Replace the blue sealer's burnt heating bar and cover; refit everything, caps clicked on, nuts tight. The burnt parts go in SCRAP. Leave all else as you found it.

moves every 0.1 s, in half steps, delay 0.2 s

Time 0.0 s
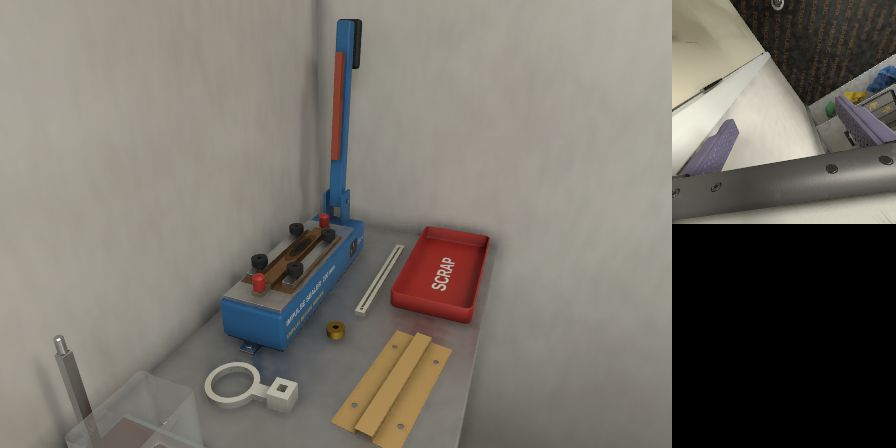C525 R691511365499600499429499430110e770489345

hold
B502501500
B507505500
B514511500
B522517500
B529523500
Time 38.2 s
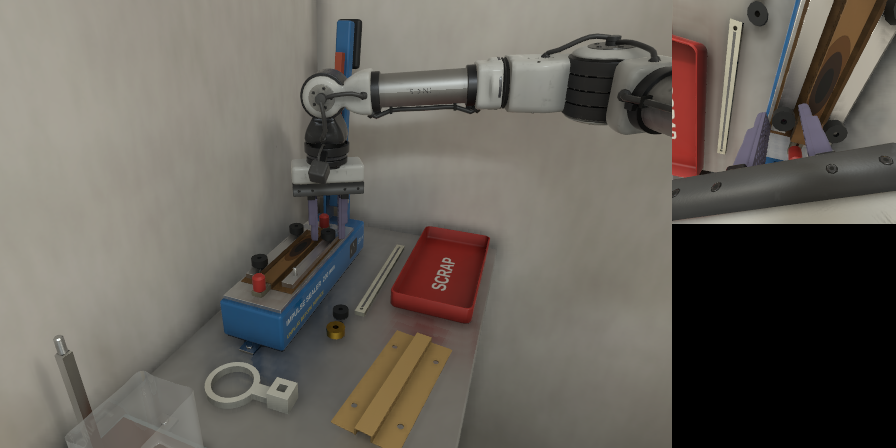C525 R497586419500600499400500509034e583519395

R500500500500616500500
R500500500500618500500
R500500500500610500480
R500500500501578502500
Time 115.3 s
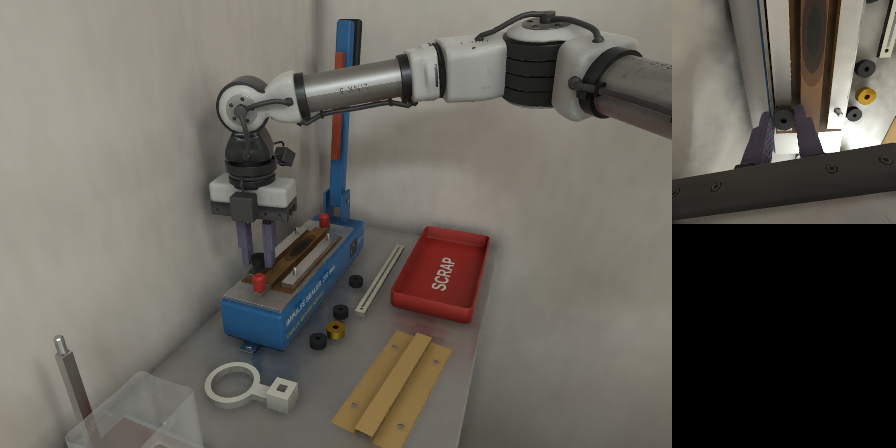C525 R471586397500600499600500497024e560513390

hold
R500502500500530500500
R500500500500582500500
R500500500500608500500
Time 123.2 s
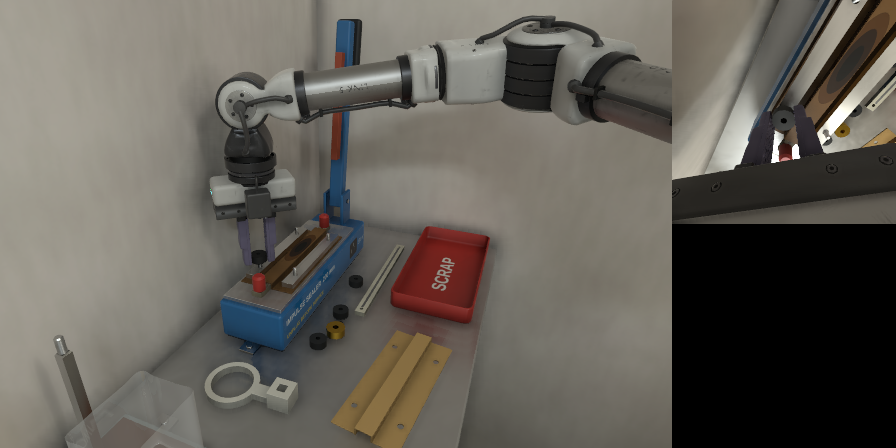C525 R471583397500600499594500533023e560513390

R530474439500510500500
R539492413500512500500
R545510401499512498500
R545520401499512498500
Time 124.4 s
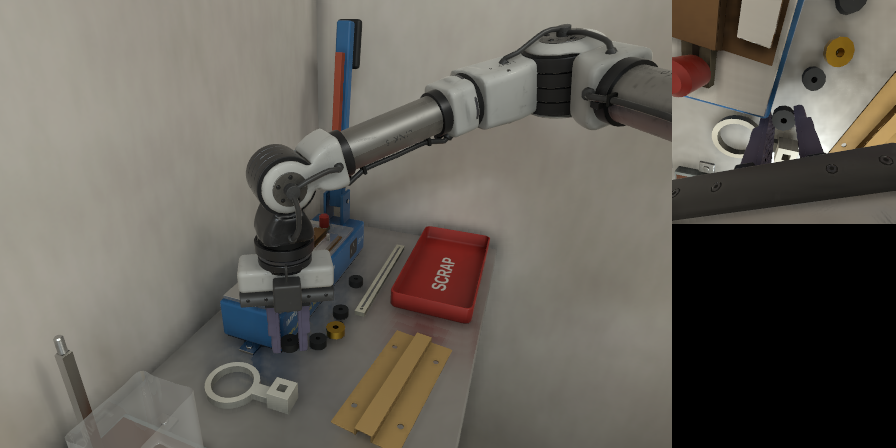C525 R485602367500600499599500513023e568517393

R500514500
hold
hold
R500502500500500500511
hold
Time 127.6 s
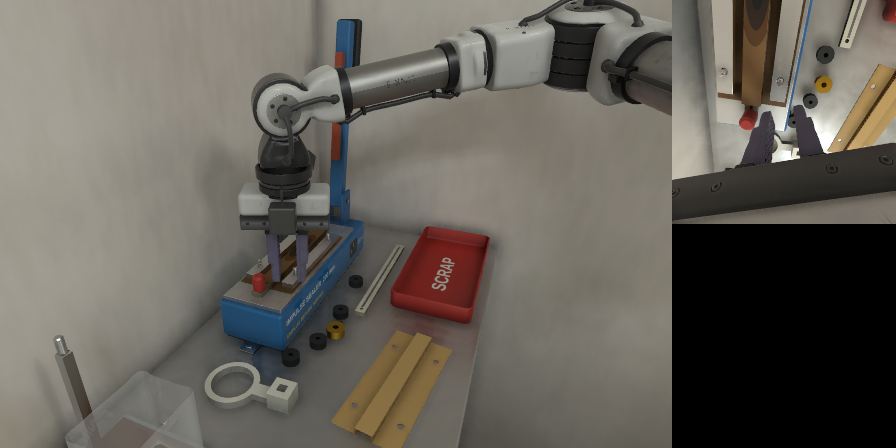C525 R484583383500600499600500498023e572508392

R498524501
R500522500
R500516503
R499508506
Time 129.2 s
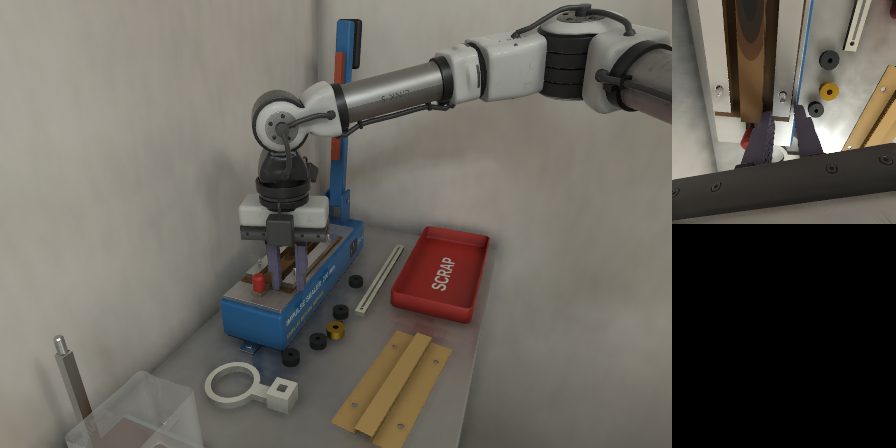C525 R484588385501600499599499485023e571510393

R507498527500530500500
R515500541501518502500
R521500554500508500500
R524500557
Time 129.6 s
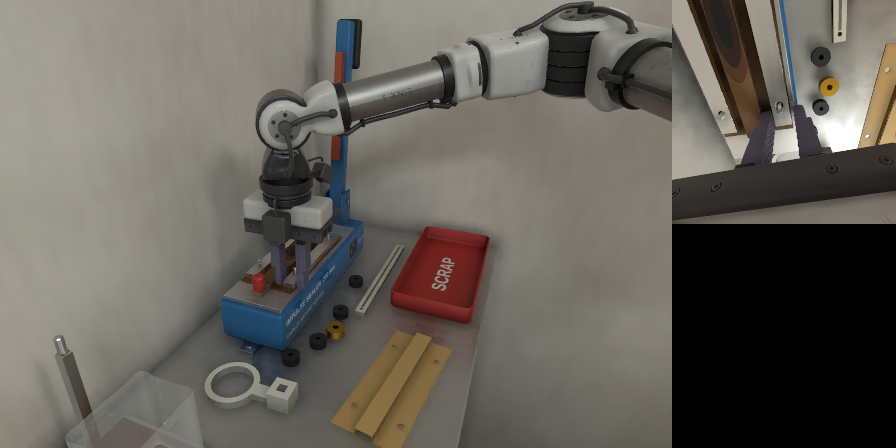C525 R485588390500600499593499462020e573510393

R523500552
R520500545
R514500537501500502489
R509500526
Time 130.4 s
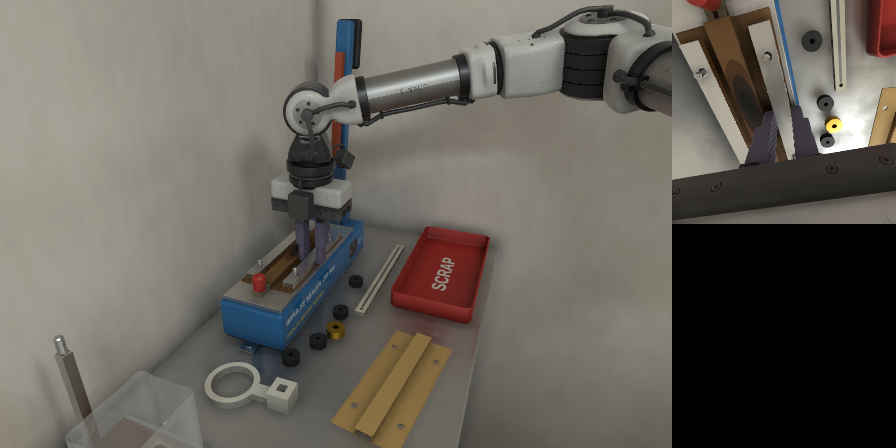C525 R491588405500600499592500461017e579511394

hold
R502492503
R502482503
R501474504
R501470502
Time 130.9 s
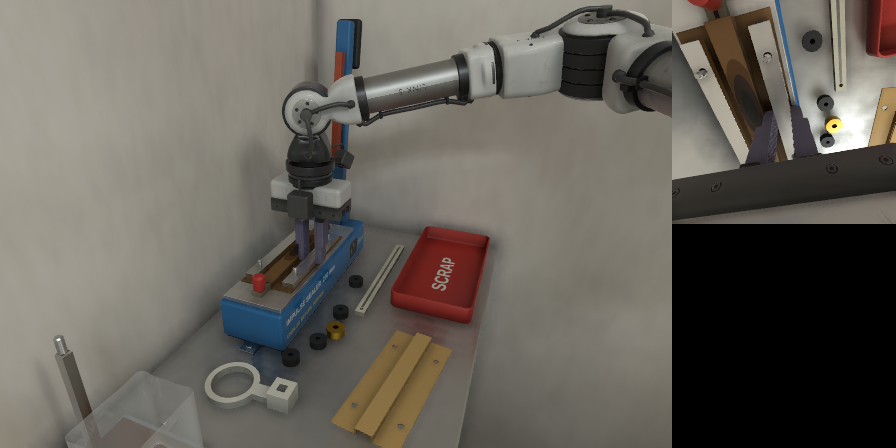C525 R491587405500600499592500461017e579510394

R506460495
R514454482
R531466451e536478499
R547486422
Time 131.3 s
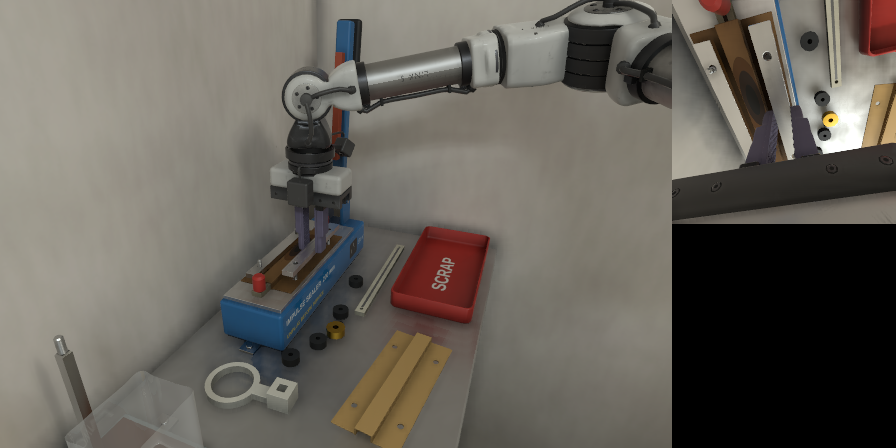C525 R492581404500600500592500461017e581506393

R560504405
R562514404
R556538410
R545564426
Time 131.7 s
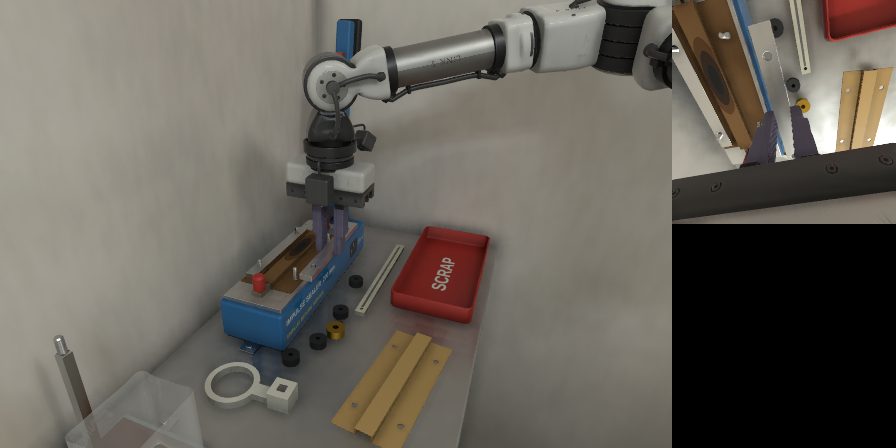C525 R501578389500600500592500461017e591502393

R528588453
R513600481
R504590495
R500570500
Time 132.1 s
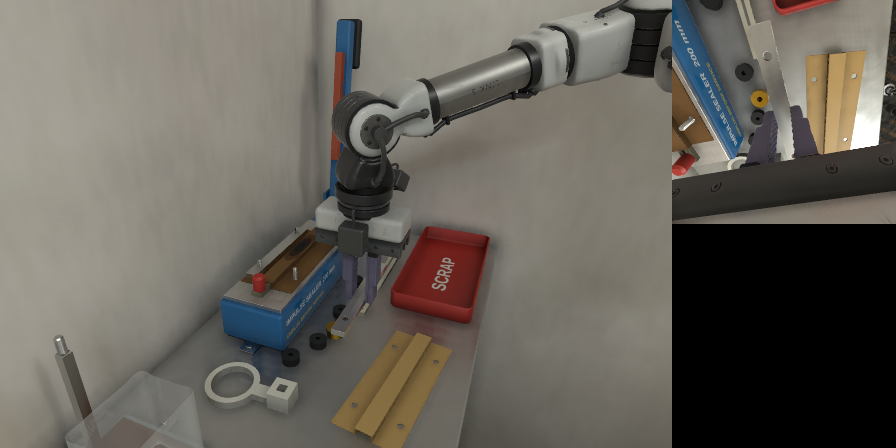C525 R509592376500600500592500461017e593508394

R500546500500500500500
R501528502
R500514500
hold
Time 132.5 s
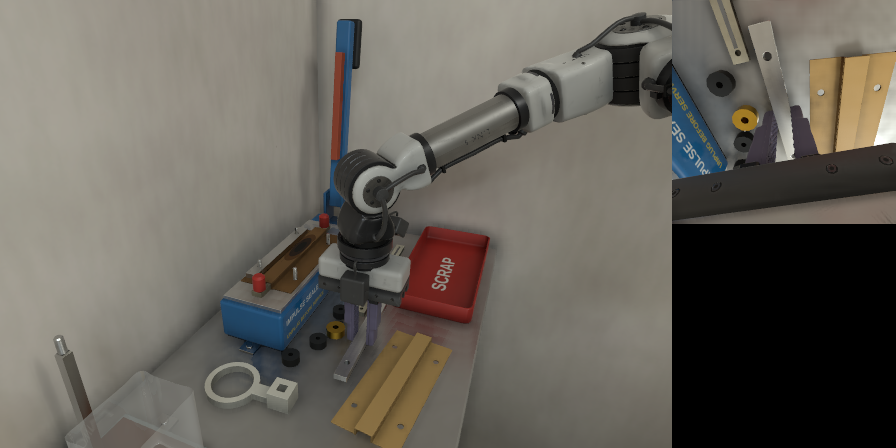C525 R509605376500600499592499461017e591514395

hold
R500502500500500500510
R500502500500500500508
hold
hold
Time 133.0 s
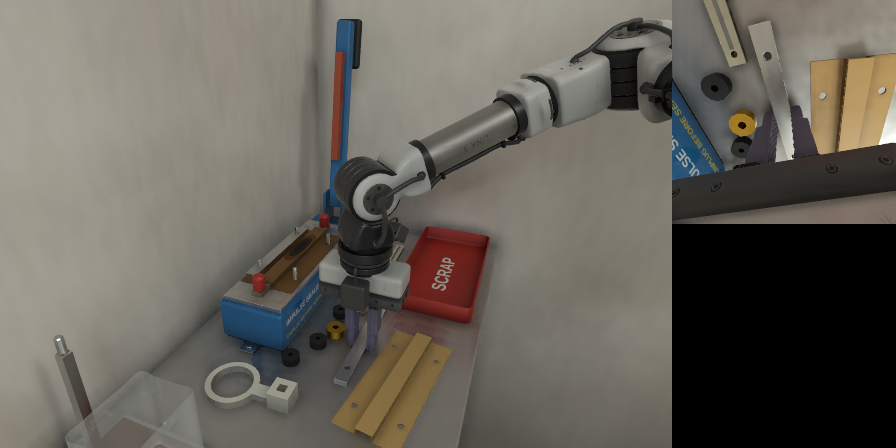C525 R509606376500600499592500461017e591514395

R498500501
hold
R500498500
hold
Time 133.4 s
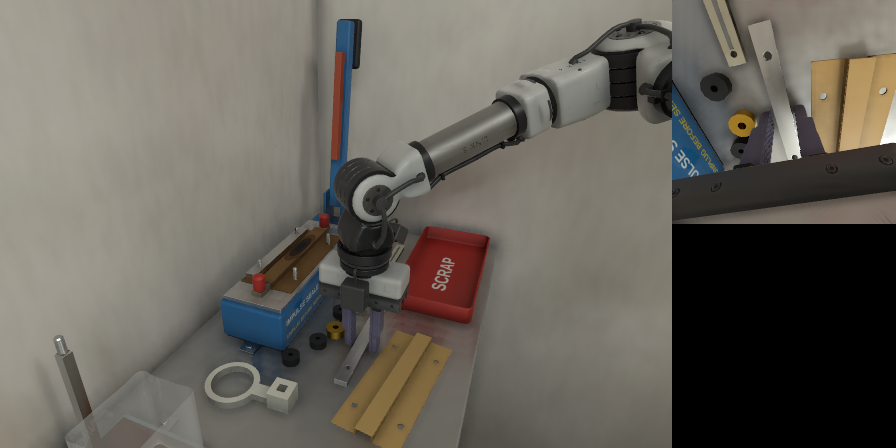C525 R509606376500600499592500461025e591514395

hold
R500478500
R500454500500502500497
R498426501500508500500
R494410502500516500500
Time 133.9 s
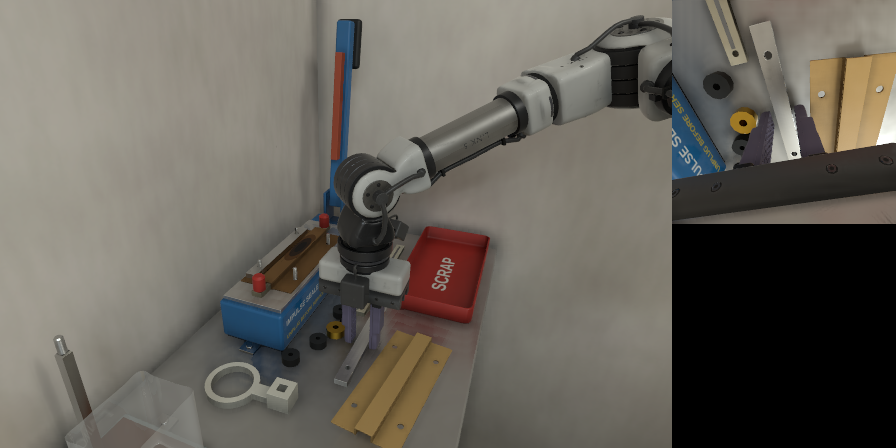C525 R509602376500600499592500460025e592511395

R469406508500520500500
R441416518500520500500
R413442526499520498500
R397466532500520500500
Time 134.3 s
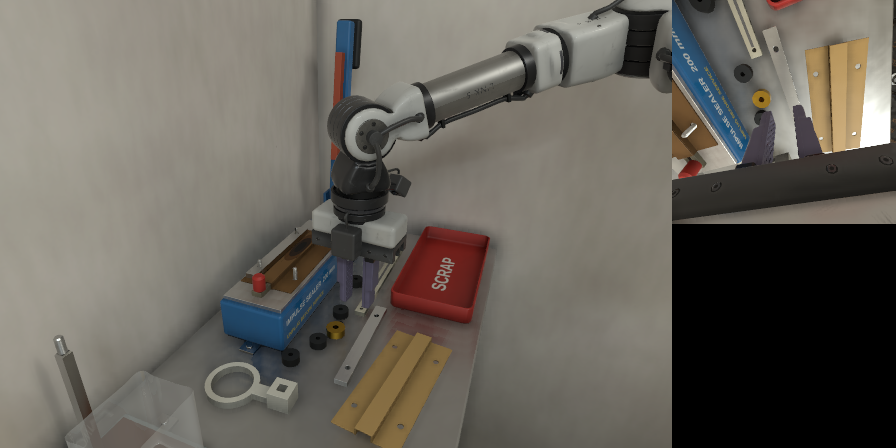C525 R503584378500600500586500450022e589502393

R390480535501520502500e407518493
R389484538502522503500e407518488
R391492537502520506500
R398500533503518508500
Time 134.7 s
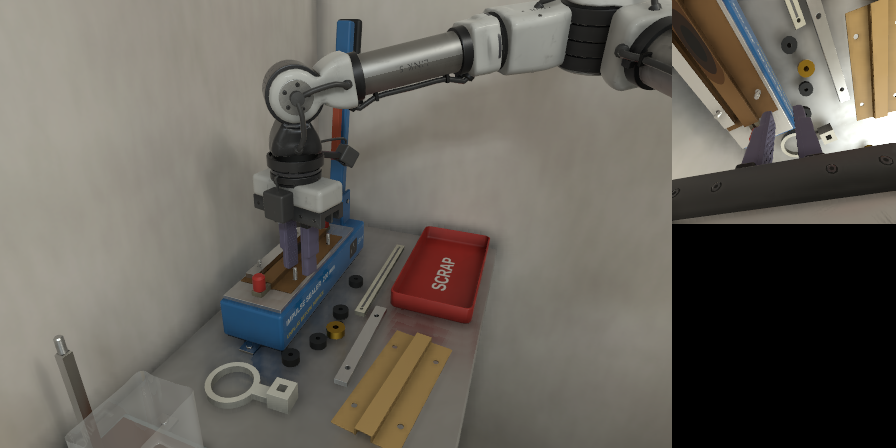C525 R482578385500600500578500438022e571504391

R427518525504514509500
R457530516504510509500
R484526509
hold
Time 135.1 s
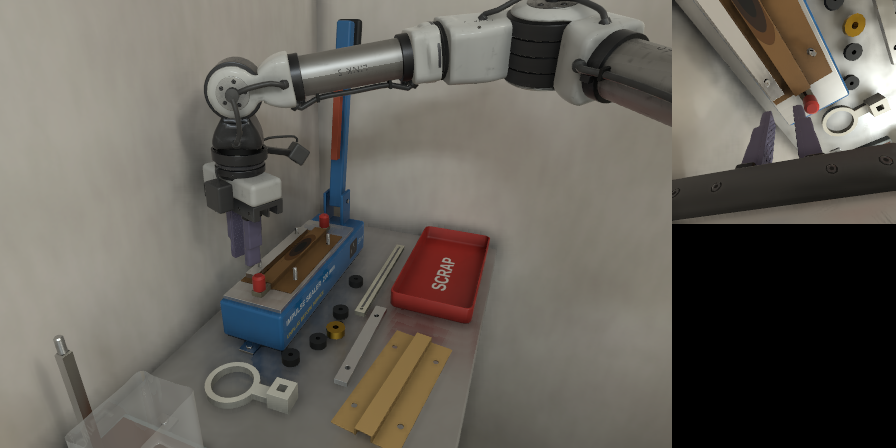C525 R467581390495600502571505430022e559508389

R500502500
hold
hold
R500512500
R498522501
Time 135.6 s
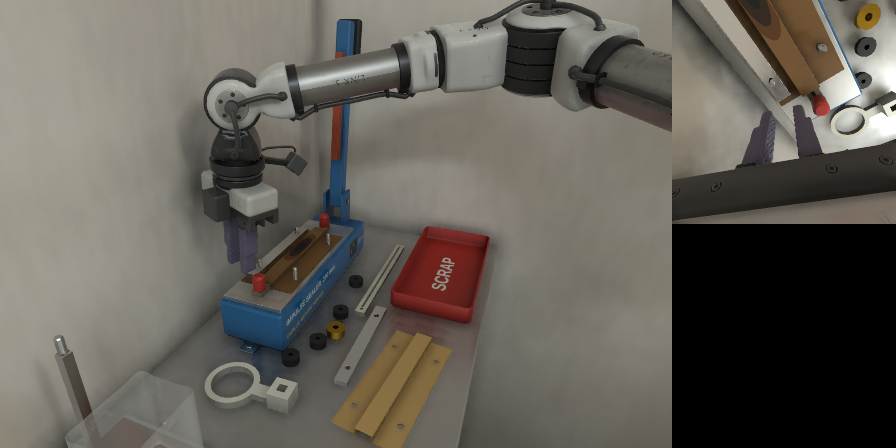C525 R466582390494600502571506429022e559509389

R498528501
R501522502
R504514502
R505508504499502498500
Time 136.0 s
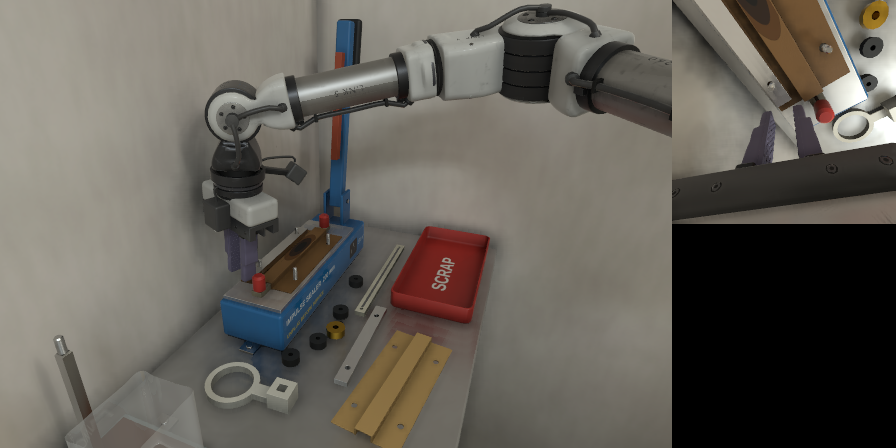C525 R466587390494600502571506430022e558511389

R507504503497500495500
R507502500497500492500
R507502503
R506500508
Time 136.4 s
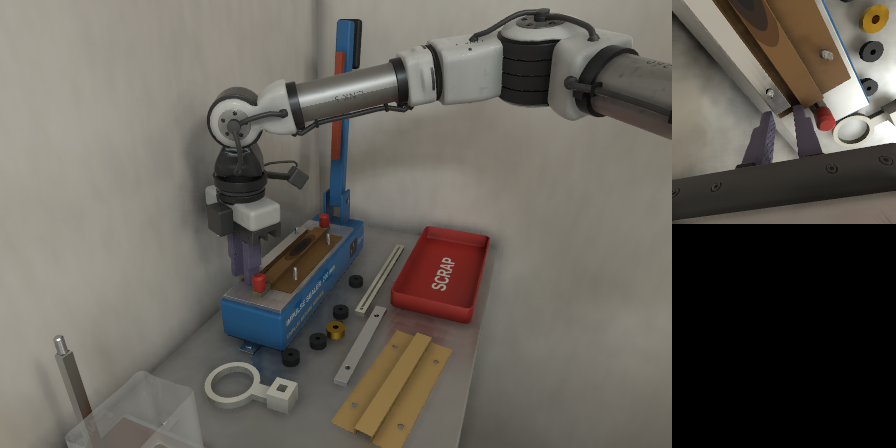C525 R467588391497600501571503429022e558512389

R504500509
hold
hold
hold
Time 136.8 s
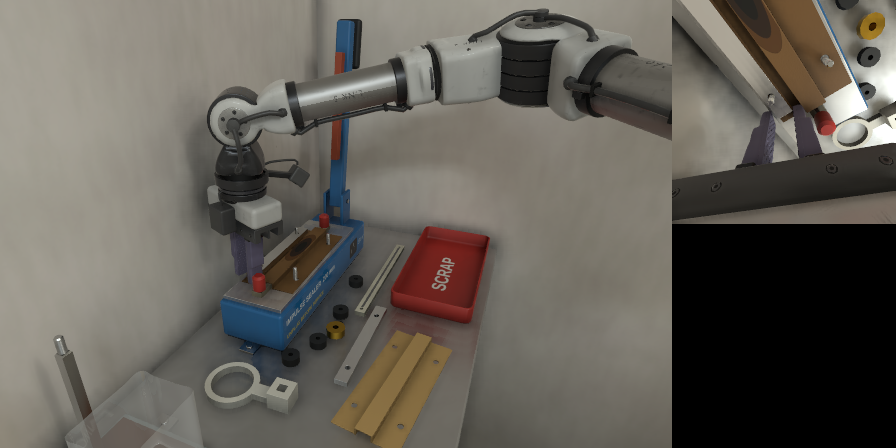C525 R468588392498600501571502429022e558512389

R500500500500484500500
R501500502499468498500
R503502505499460496500
R504502509499462496497
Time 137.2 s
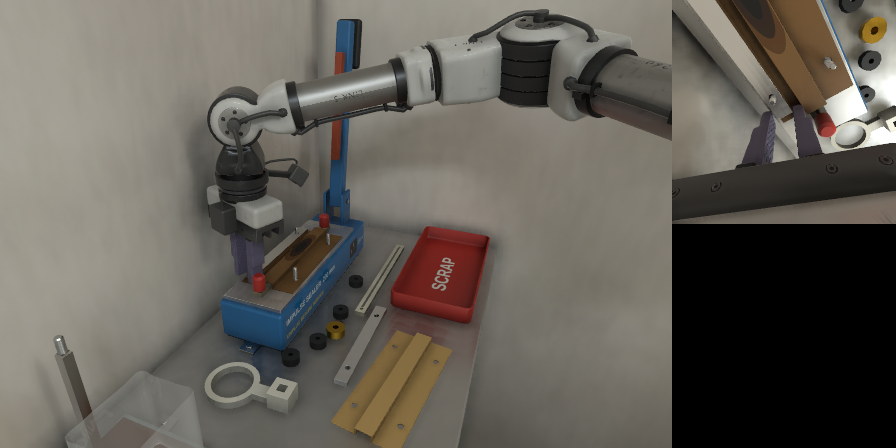C525 R468588392498600500578502437022e558512389

R509502516500464497500
R513500525499470498500
R519500540500482500500
R522500551
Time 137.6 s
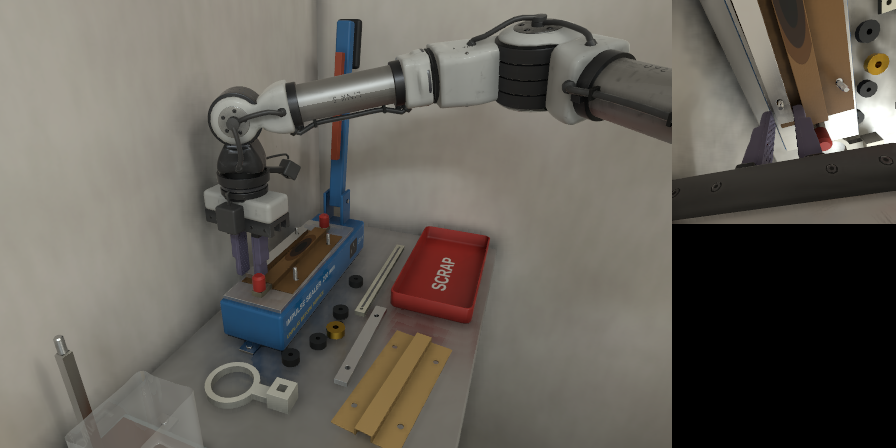C525 R470588395500600499591500458022e558513389

R524500557
R522500555
R519500548
R514500537502500499490
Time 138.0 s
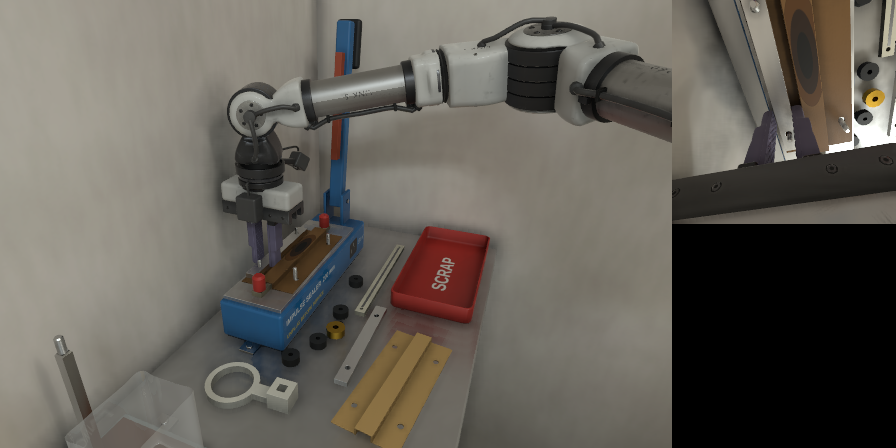C525 R475588405500600499592500461019e562514391

R510500525
R510500525
hold
R509500523
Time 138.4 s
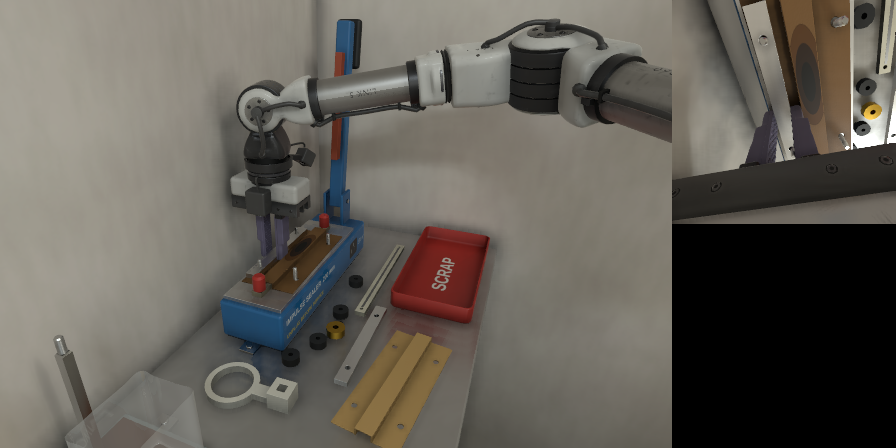C525 R476588408500600498592499461017e563515391

hold
hold
R508500519
R504500512
R502500506
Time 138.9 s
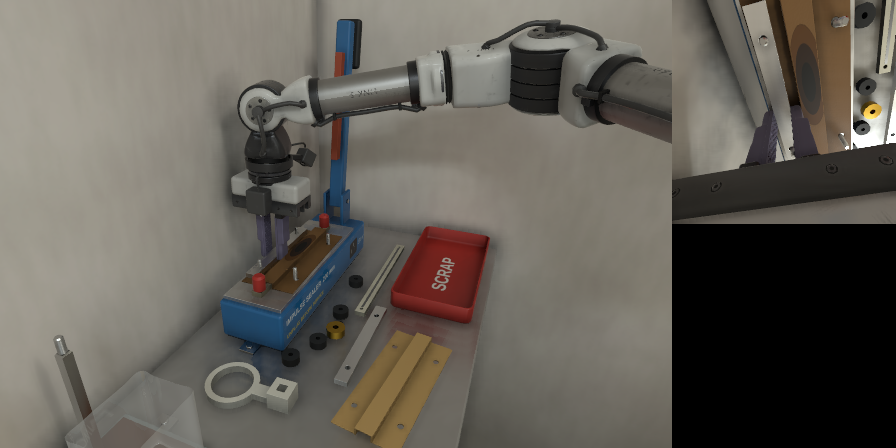C525 R476588408500600497592499461017e563515391

R501500502
hold
R502500503
R502500503502500499500
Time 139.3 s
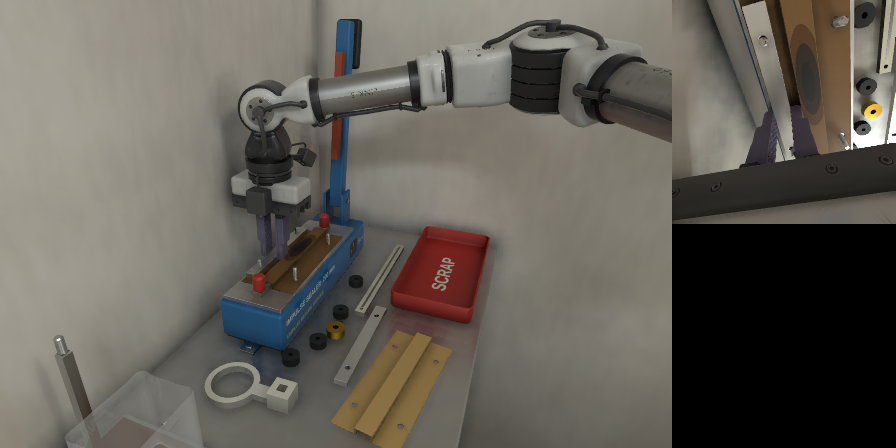C525 R476588408499600498592500461017e563514391

hold
hold
R501492502
R501482502
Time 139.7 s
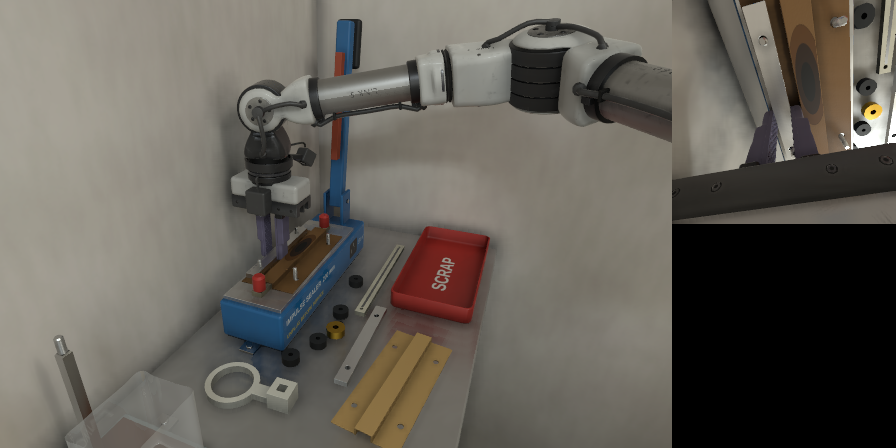C525 R476588408500600499592500461017e563514391

R500474500
R502472499
R505462497
R512454486
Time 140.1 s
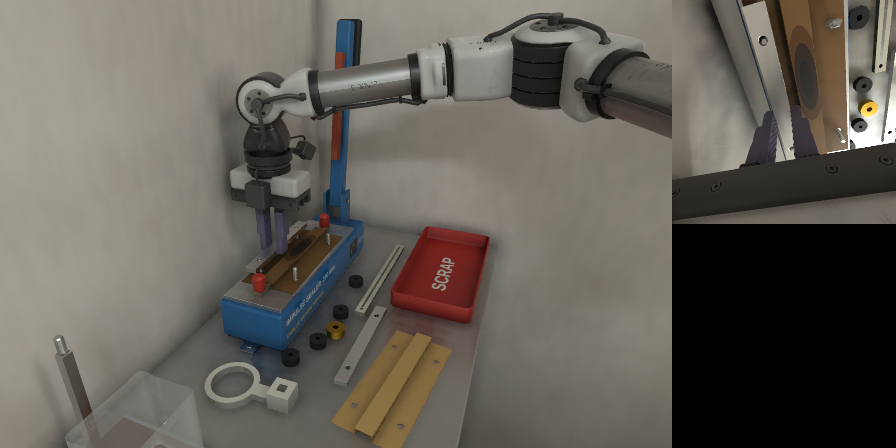C525 R476584408500600499592500461017e563512391

R535462463
R558484436
R573504423
R577514418499500498500
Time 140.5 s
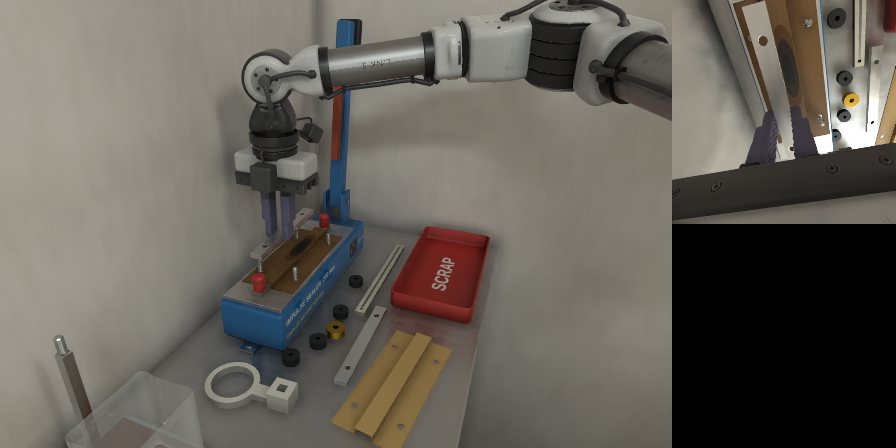C525 R482577401500600500592500461017e571506392

R578518417e571488506
R578522417e565496505
R575532419
R568546427
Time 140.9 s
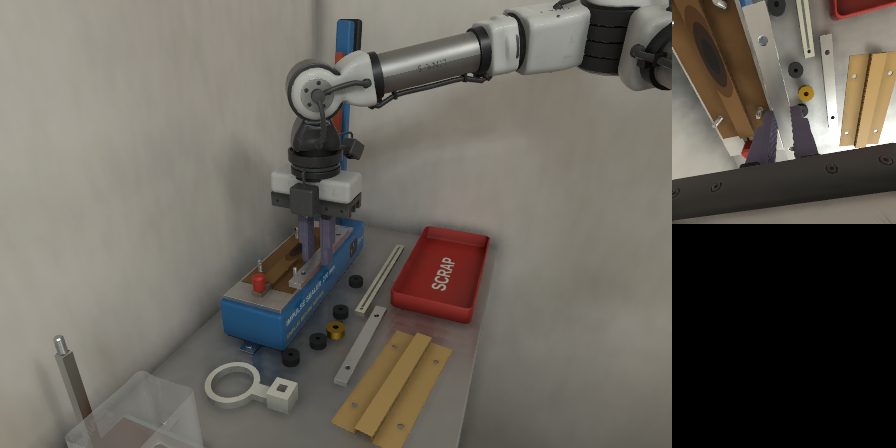C525 R497580385500600500592500461017e585503393

R549570448
R528586470
R511584487
R504566495
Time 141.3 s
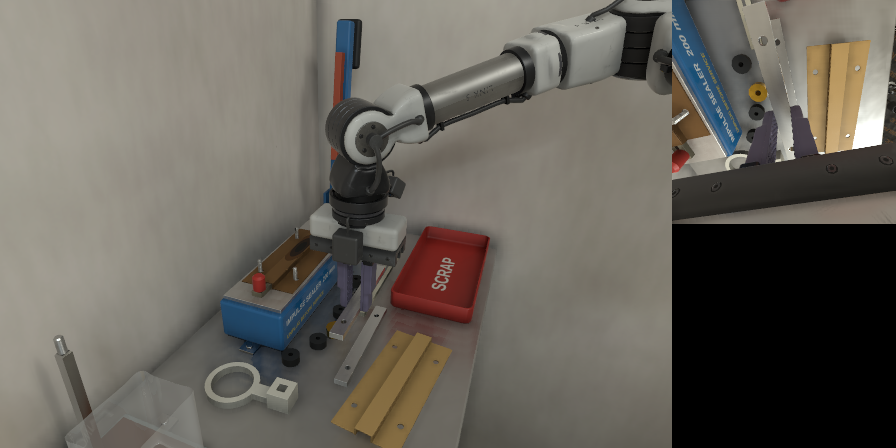C525 R508593374500600499592500461017e591507394

R500544500
R500530500
hold
R500506500
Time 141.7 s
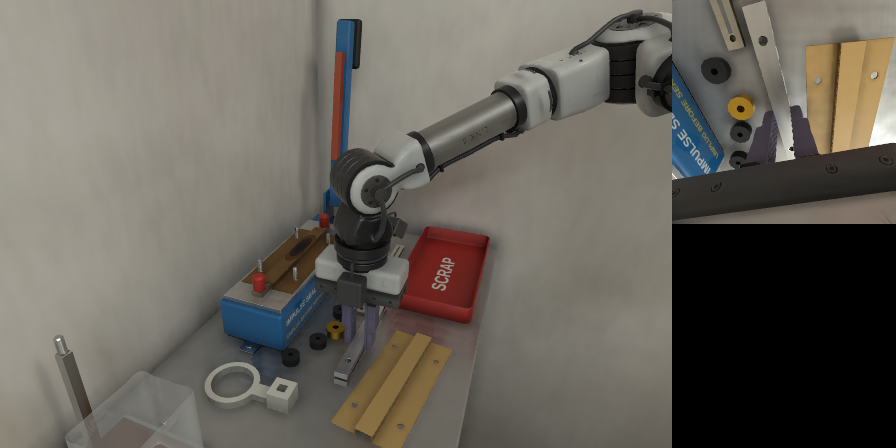C525 R508604373500600499592500461017e589512395

hold
hold
R500502500500500500510
R500502500500500500508
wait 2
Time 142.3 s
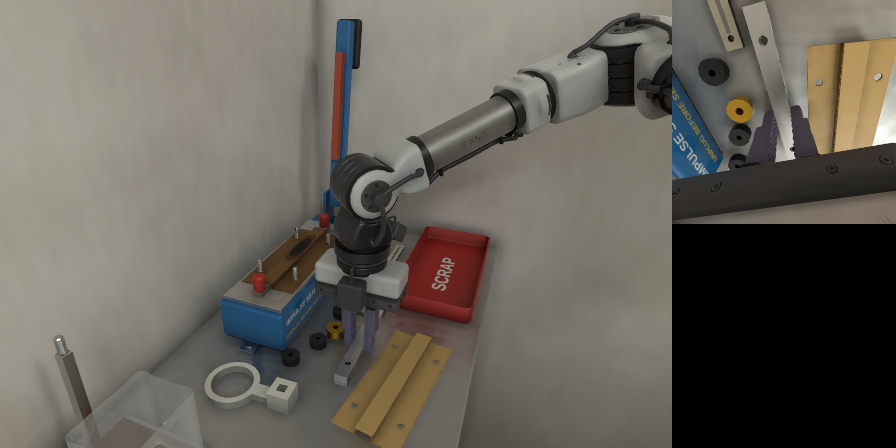C525 R508604373500600499592500461018e589513395

hold
R500498500
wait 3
R500482500500500500505
R500462500
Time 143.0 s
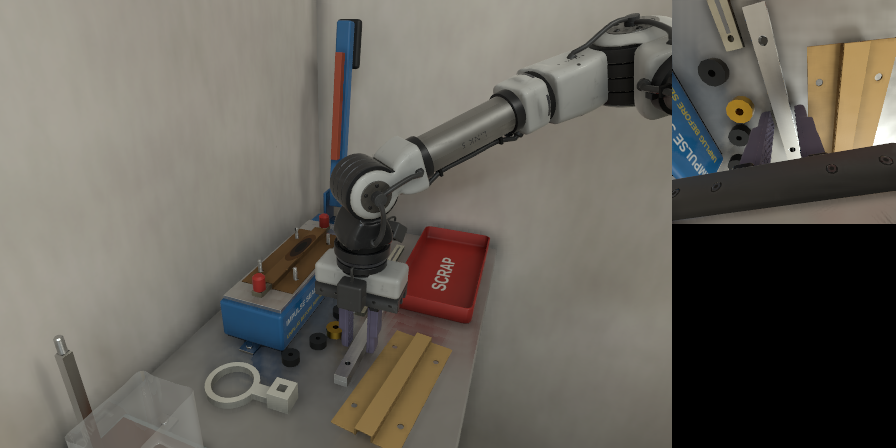C525 R508604373500600499592500461025e589513395

R500436500
R498420501
R494408509
R486408522
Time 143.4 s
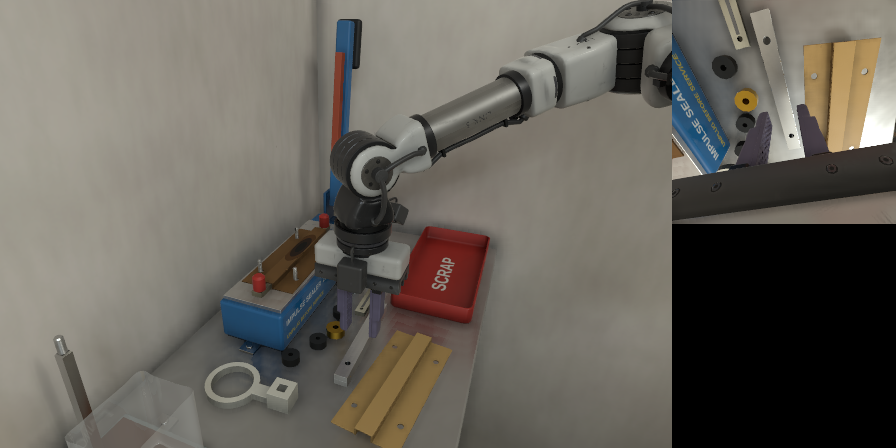C525 R508593373500600499592500461030e591506394

R468426545
R453450565
R443472578
R440484585
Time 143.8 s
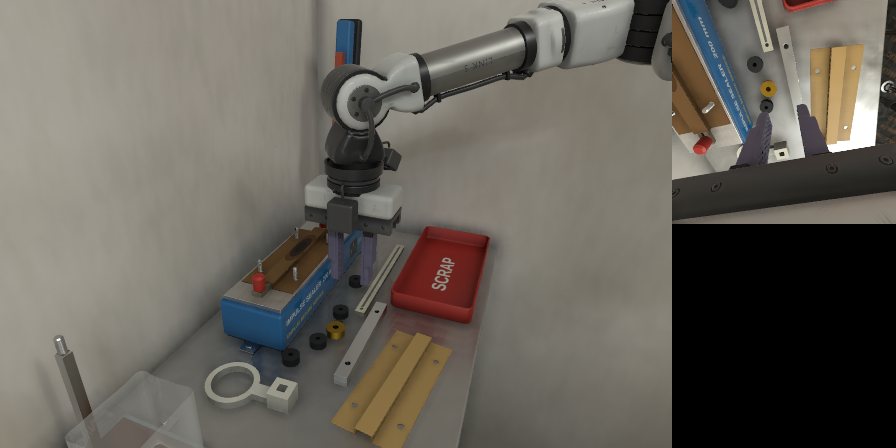C525 R502577381500600499592500461030e590500392

R439490586
R441492586
R444504580
R453518568
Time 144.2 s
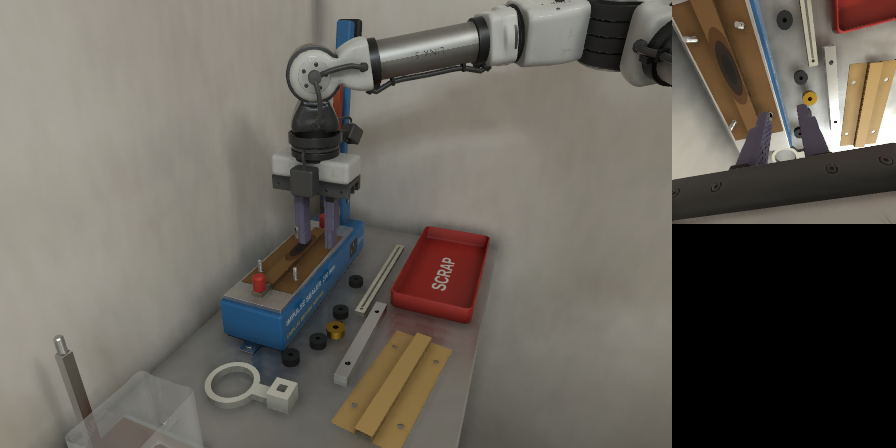C525 R491575398500600499592499461030e579503393

R470532544
R487536519
R496526505
hold
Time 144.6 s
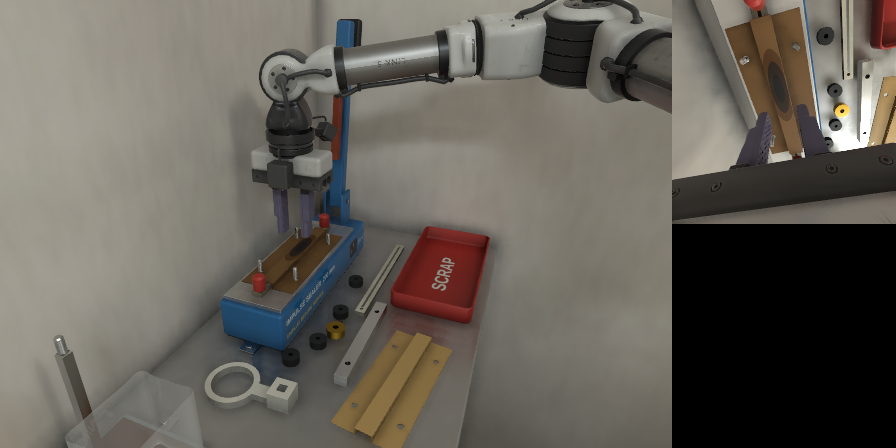C525 R484580408501600498592499461030e571508392

hold
R502500499
hold
R502510499
R500526500
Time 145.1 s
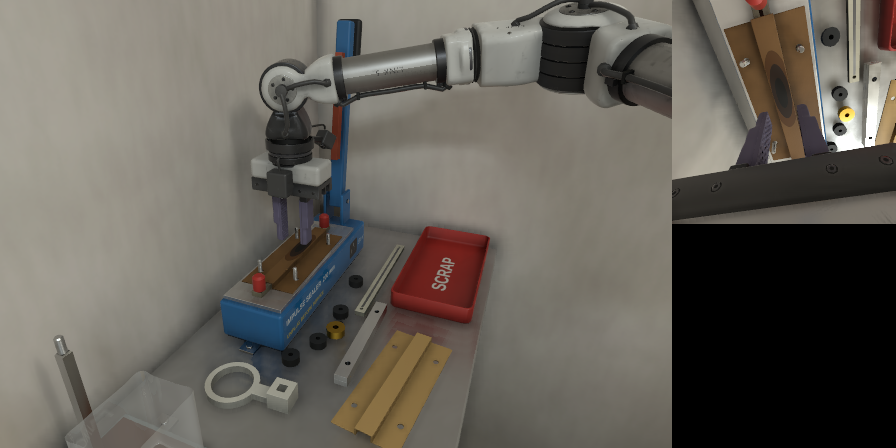C525 R484581408500600499592499461030e571508392

R502538499
R500536500
R502524499
R500512500
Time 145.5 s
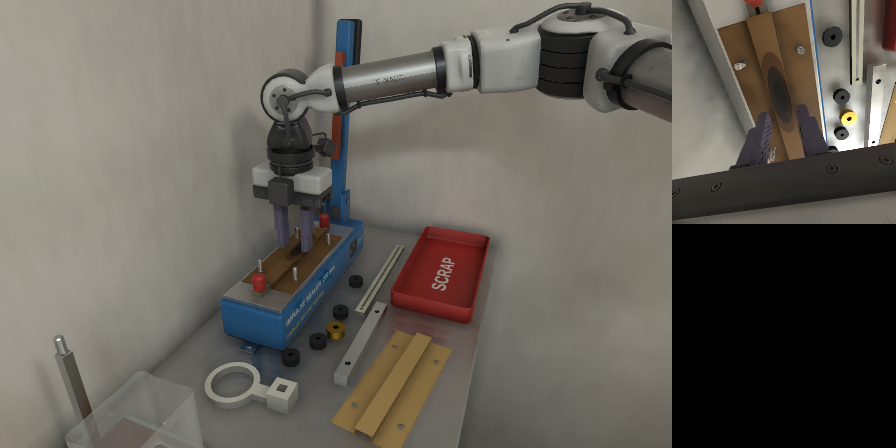C525 R484587408500600499592499461030e571511393

hold
hold
R500500500500500500487
hold
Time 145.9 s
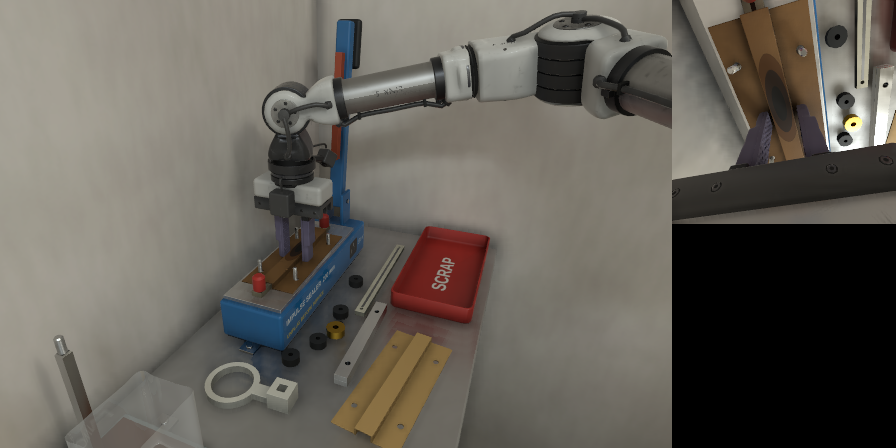C525 R484589408500600499592499461030e571512393

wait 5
R500500500500500500494
hold
hold
R500490500e503502500
R500480500
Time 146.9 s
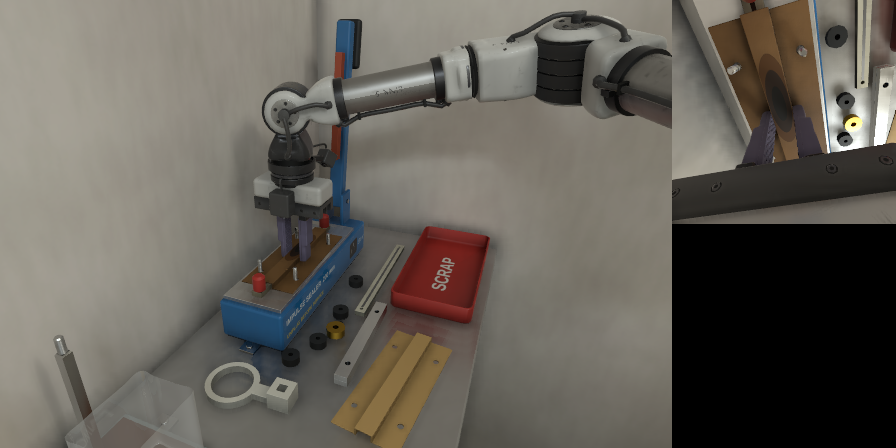C525 R484589408500600499592499461022e571512393

R500476500
R500474500
R502470499
R507464500
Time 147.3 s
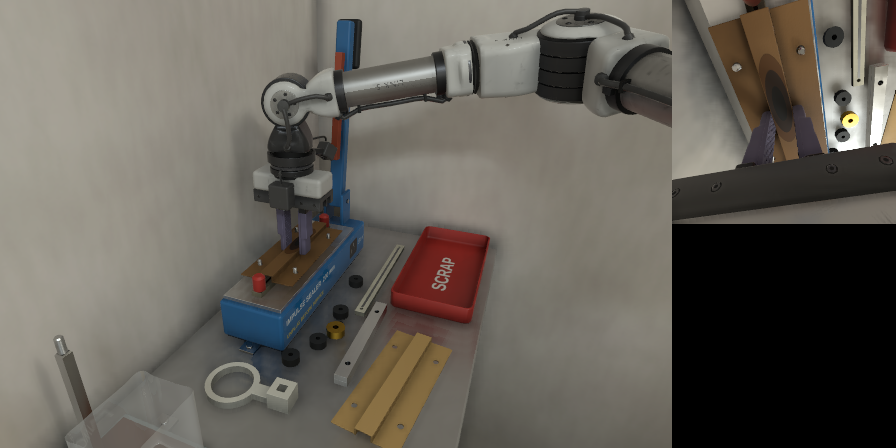C525 R484585408500600499592499461022e572511393

R531464502
R558470505
R586490507500498500500
R602510508
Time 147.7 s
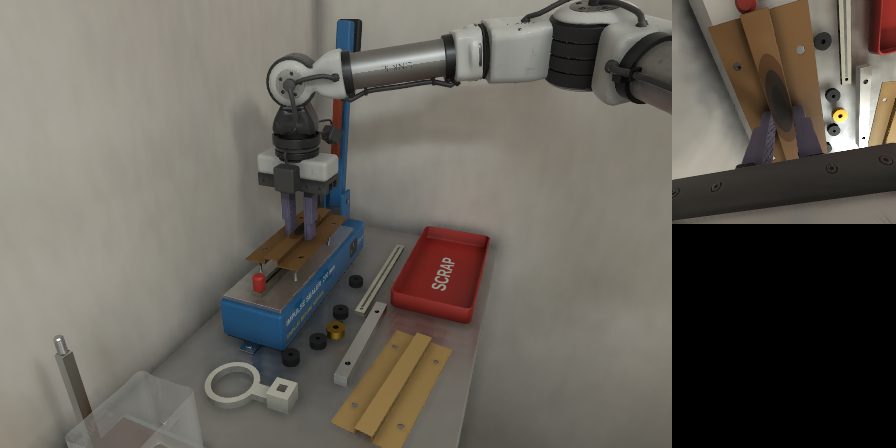C525 R490578408500600500592500461022e578507393

R611522511
R611524514
R610524520
R609522525
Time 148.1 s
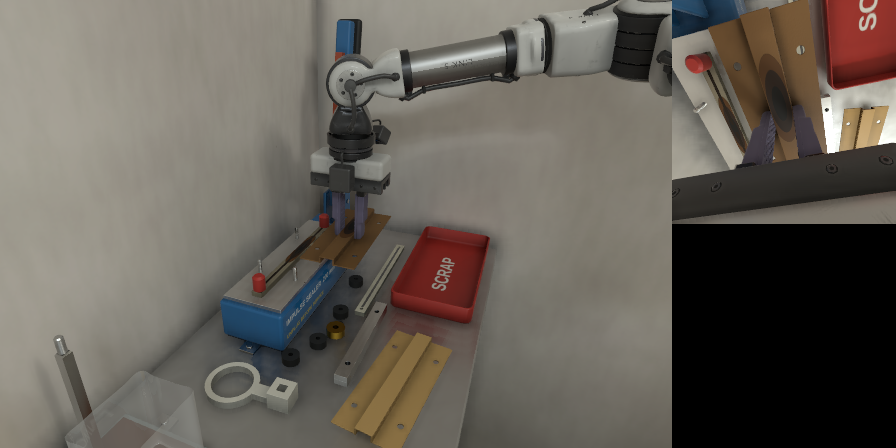C525 R511581410500600500592500461022e598505393

R607520532
R606522535499498498500
R604524536
R601532534
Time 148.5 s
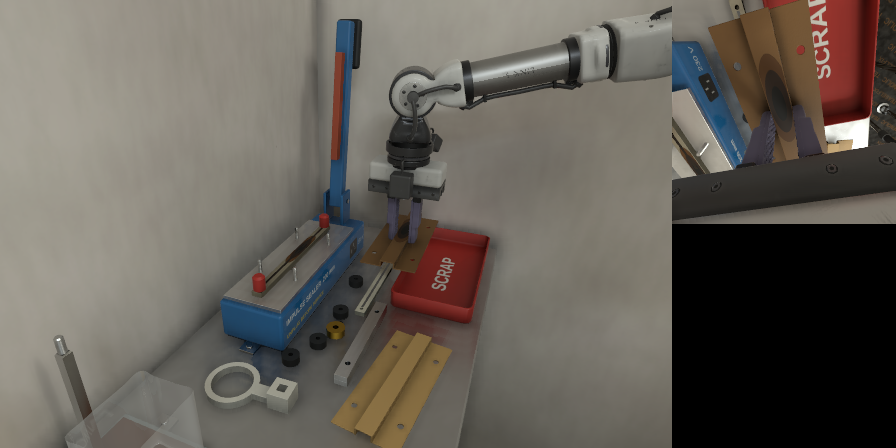C525 R533585416500600499592500462022e616506390

R581550528e554528483
R557570518e536542492
R530574511
R511562505
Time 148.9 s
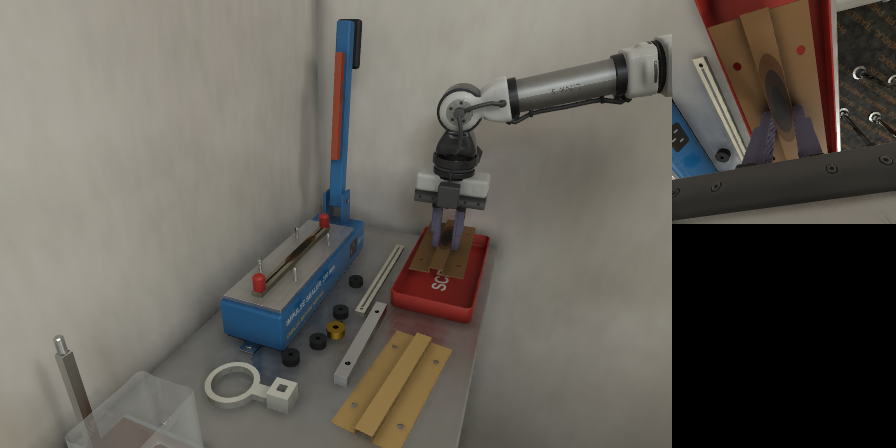C525 R549595422500600499593500462022e628511386

R501542502
R498528501
R497514500
hold
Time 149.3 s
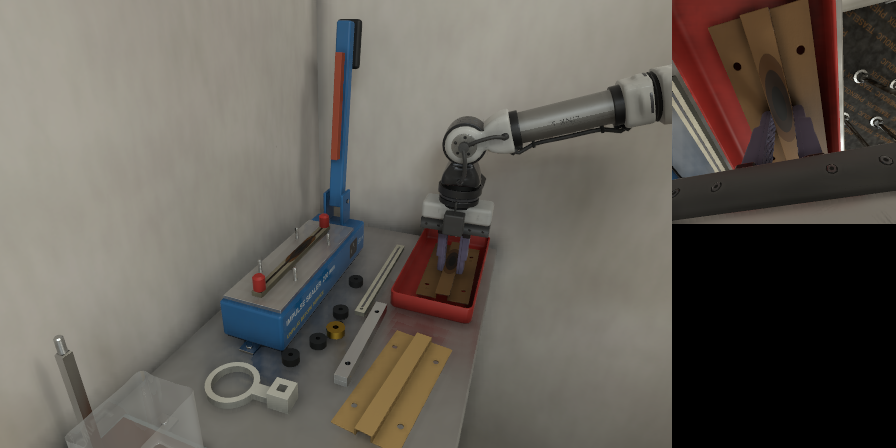C525 R551605422500600499593500462022e628516387

hold
R500502500500500500510
R500502500500500500507
hold
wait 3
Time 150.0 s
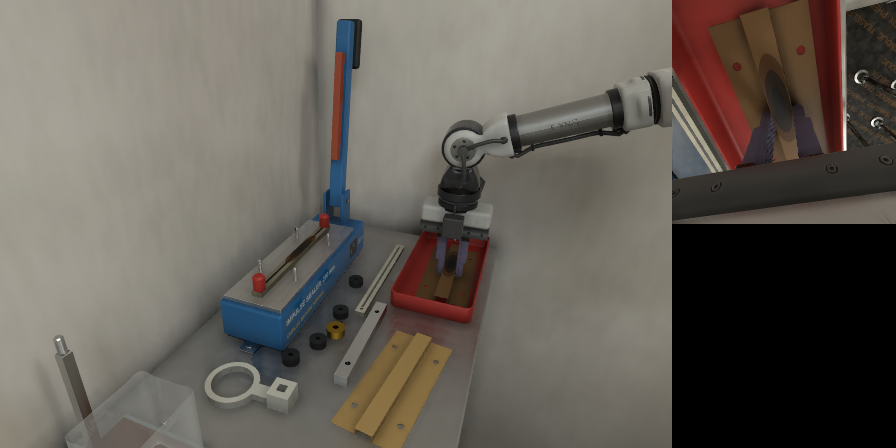C525 R551605422500600499593500462029e628516387

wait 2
R500480500500500500497
R499458498
R500428500
R499410498
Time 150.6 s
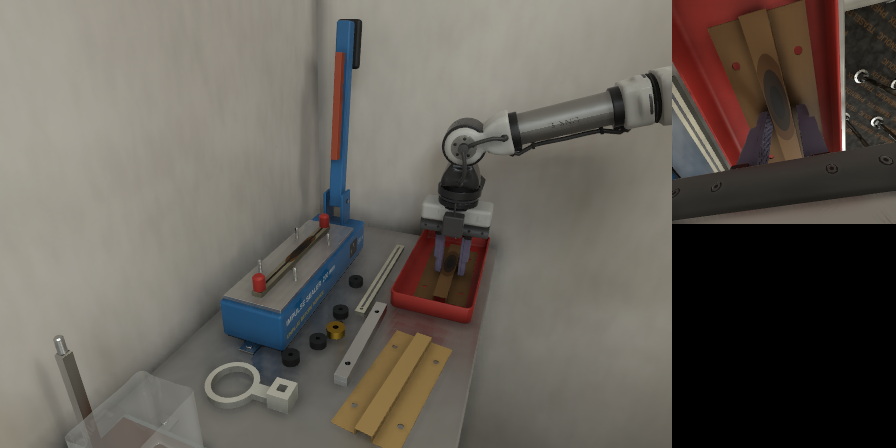C525 R551601422500600499593500462029e628514386

R486398498
R467402494
R435424492
R410450491500504500500
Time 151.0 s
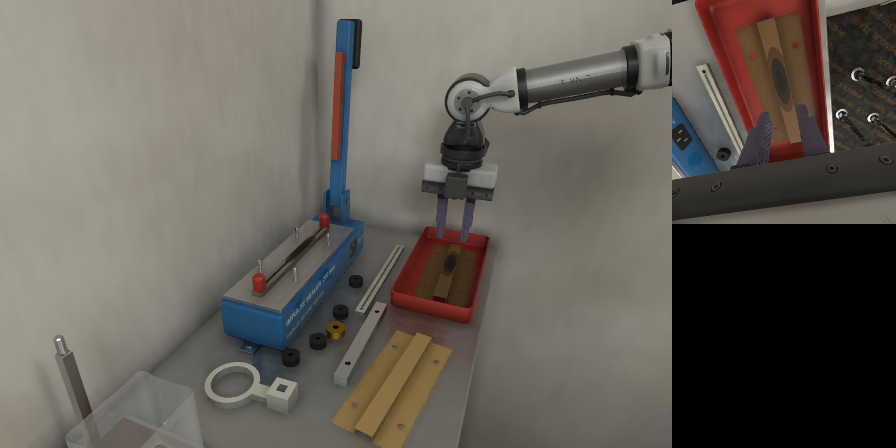C525 R548582422500600500593500462026e628504385

R393472495500516500500
R389480503500528500500
R388486516500534500500
R391488529500534500500
